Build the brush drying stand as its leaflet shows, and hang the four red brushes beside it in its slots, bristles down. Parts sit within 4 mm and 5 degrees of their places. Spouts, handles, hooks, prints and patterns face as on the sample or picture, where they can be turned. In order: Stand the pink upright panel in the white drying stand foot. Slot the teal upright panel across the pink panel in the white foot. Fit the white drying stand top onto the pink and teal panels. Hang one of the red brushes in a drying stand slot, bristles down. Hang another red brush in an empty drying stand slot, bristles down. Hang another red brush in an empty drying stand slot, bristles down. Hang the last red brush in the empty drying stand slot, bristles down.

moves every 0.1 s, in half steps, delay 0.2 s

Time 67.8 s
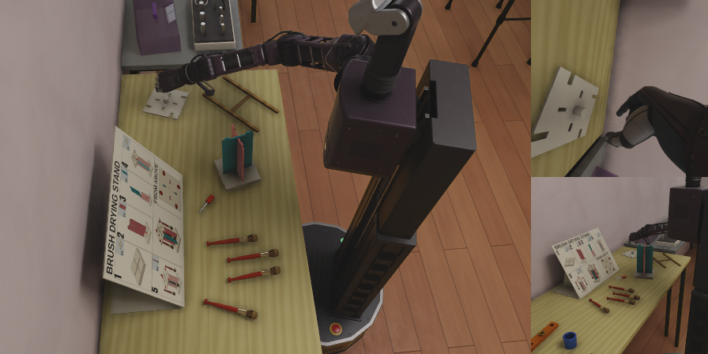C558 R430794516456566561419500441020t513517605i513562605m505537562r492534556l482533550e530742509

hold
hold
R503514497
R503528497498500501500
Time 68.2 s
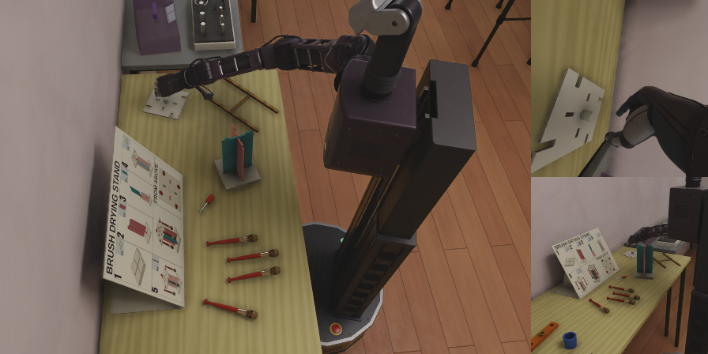C558 R430796516456567560419500441020t513517605i513562605m505537562r492534556l482533550e529743508

R504538494
R505540496
R503534497
R501526497t500506500i500495500
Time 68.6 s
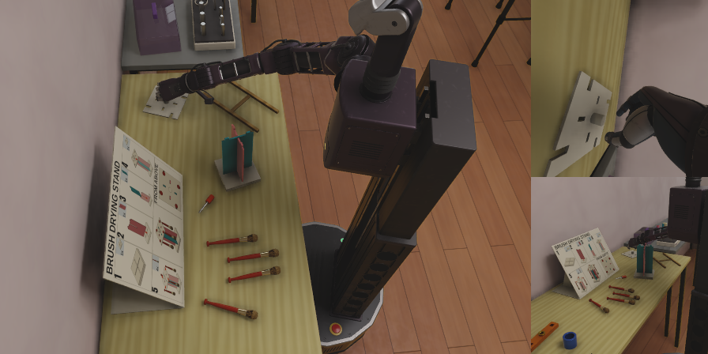C558 R430803516456567559419499441020t513517605i513562605m505537562r492534556l482533550e529746504

R501518497
R501510497t500506500i500495500
R501504497t500505500i500495500
Rt500505500i500495500
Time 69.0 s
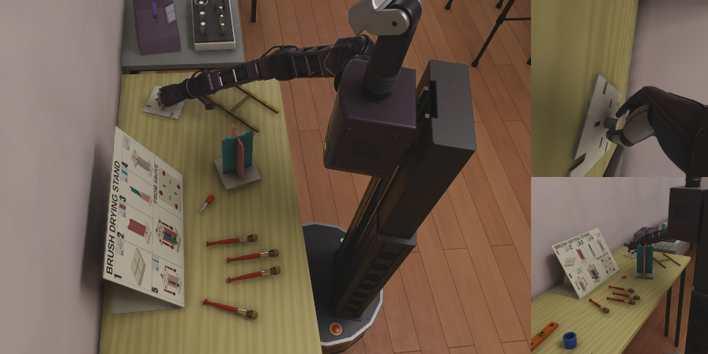C558 R430808516456567560419499441012t513523605i513557605m505537562r492534556l482533550e527747501

Rt500506500i500495500
Rt500502499i500499499
Rt501508497i501493497r500500499
Rt501515495i502486495m500500497r500500497l500500498
Rt502519493i503482494l501500498
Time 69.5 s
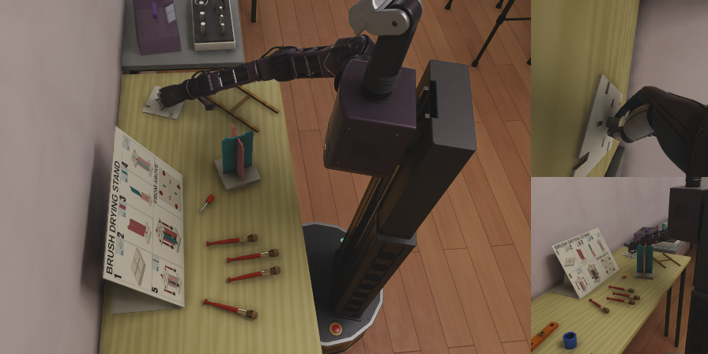C558 R430808516456567560419499441008t513526605i513554605m505537562r492534556l482533550e527748501

Rt502518494
R501492497m500500497r500500498l501501498
R502484499r500500498
R502468499m500500497r500500498l500500498
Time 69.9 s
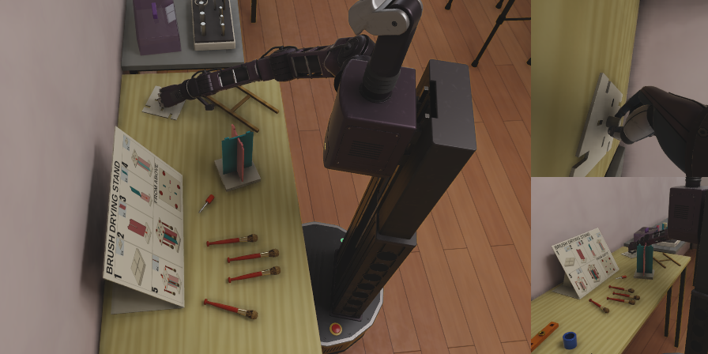C558 R430808516456567560419499441005t513527604i513553605m505537559r492533553l483533548e527747501

R501452497
R501444497m500500498r500500498l500500498
R501450497
R501470497m500500498r500500498l500501498
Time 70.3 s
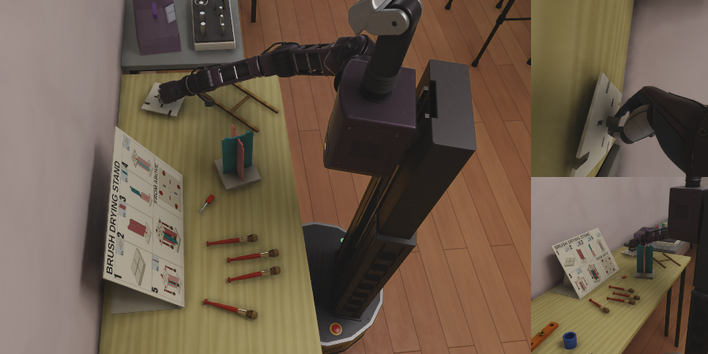C558 R430801516456567560419499441005t513527604i513553605m505537556r492533551l482533546e530744506

hold
hold
R502498499m500501498r500501499l500501499
R502492499502498499500
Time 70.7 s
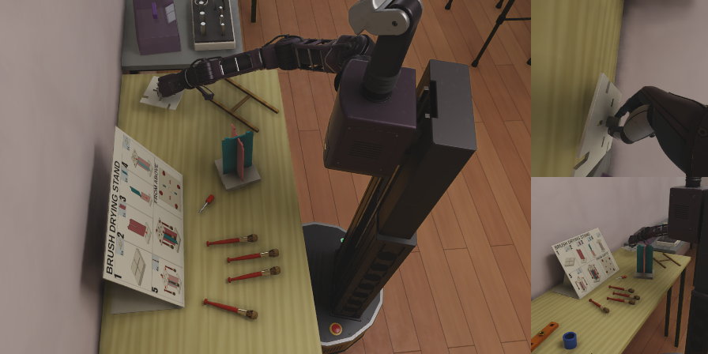C558 R430796516456567560419499441006t513527604i513553605m505537554r492533549l482534544e530743508

R501468502503494497500
R498442507506490494500
R497420511509484489500r499501499
R501410515510480486500
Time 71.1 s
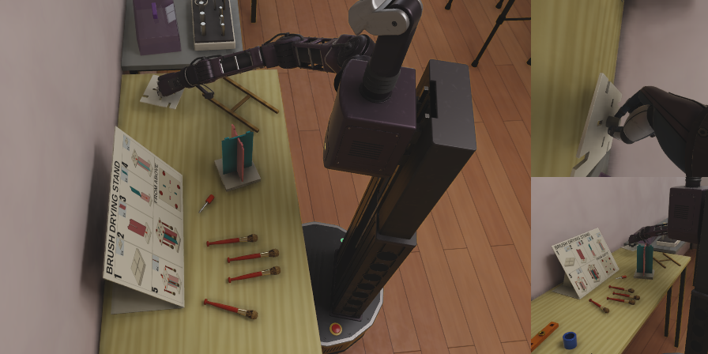C558 R430791516455567559421502439006t513527604i513553605m505538552r492534548l482535543e530738512

R506406517509476484500
R513410519509472482500
R520418521507470483500
R524424522503470484500
